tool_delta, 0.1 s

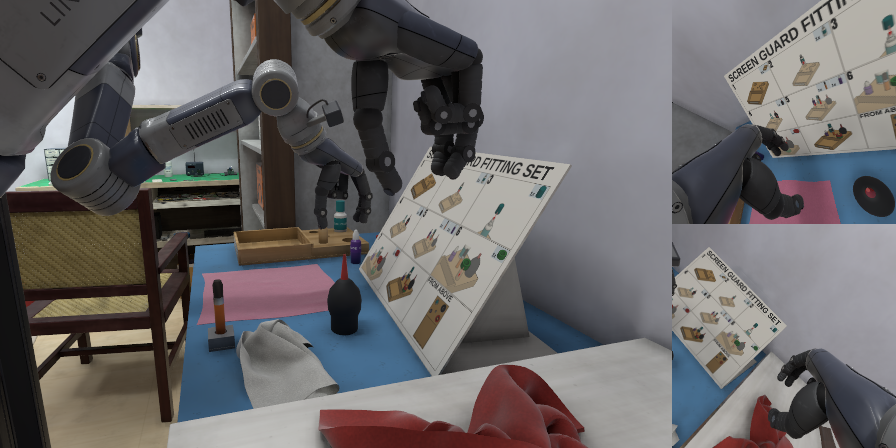R 69 36 356, 18 98 9, 87 -20 44, 40, tips 15 19 124, 24 74 125, 6 74 125, -10 40 66, -21 39 59. L 10 153 707, 0 100 1, -79 0 -62, 65, tips 15 -7 124, 24 -87 126, 7 -87 125, -10 -41 66, -22 -39 60. Base. Camera 310, 0 23 97, 100 0 0

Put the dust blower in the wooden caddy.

R500500500500500500501t500500500i500499500m500500500r500500500l500500500 L547537503499500503500t500500500i500500500m500500500r500500499l500500500 B500500500
